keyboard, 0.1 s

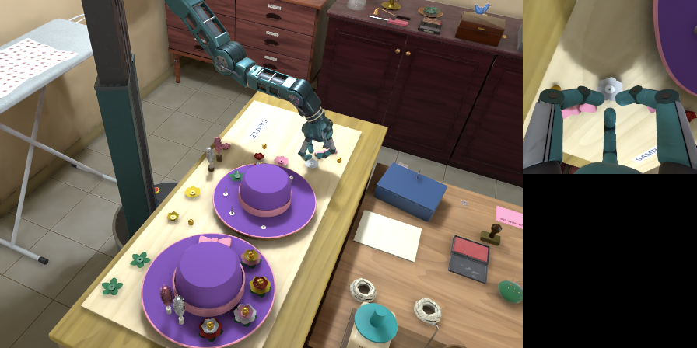R 221 954 1133, 0 100 0, -96 0 28, 20, tips 0 -18 136, 16 9 136, -16 9 136. Base. Camera 1001, 4 68 74, 100 -5 0

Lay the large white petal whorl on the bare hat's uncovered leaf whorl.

> f10 x1
